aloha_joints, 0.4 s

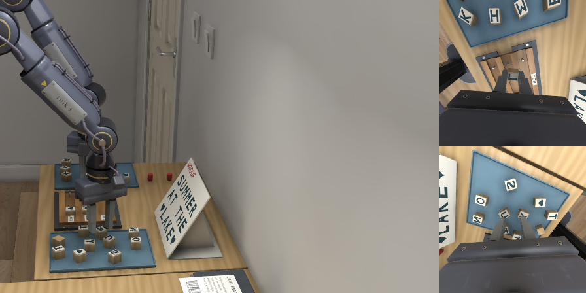R joints -35 53 -32 93 9 44 61, 498 -99 64, 0 0 -100, -82 -58 0, 33. L joints -27 40 -26 109 -7 37 91, 439 163 70, 0 1 -100, 98 -18 0, 23. Torso joints 498. Base. Camera 644 -1494 796, 8 93 -35, 100 -6 8
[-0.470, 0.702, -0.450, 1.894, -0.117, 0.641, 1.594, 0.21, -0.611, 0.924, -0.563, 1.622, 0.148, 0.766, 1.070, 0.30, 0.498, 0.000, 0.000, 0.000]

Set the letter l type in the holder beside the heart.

[-0.743, 0.808, -0.507, 1.950, 0.050, 0.580, 2.042, 0.00, -0.423, 0.948, -0.514, 1.505, 0.081, 0.795, 0.811, 0.30, 0.498, 0.000, 0.000, 0.000]
